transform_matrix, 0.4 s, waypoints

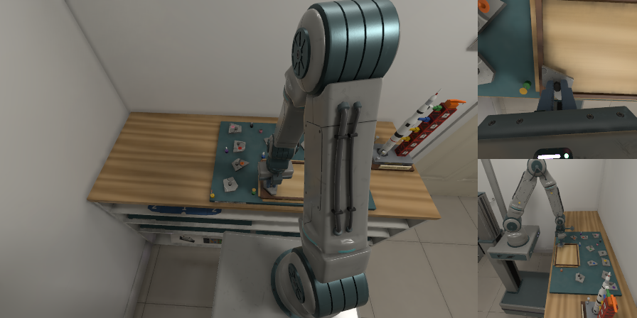R 377 76 66, 0 1 -100, 17 -99 -1, 11. Base. Camera -5 158 756, 57 6 -82, 10 -99 0
matrix: 0.985 0.172 0.000 0.377 0.172 -0.985 0.006 0.076 0.001 -0.006 -1.000 0.066; gripper: 0.011
base: 0.000 0.000 0.000

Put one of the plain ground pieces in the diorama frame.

matrix: 0.985 0.170 0.000 0.378 0.170 -0.985 0.004 0.076 0.001 -0.004 -1.000 0.055; gripper: 0.000
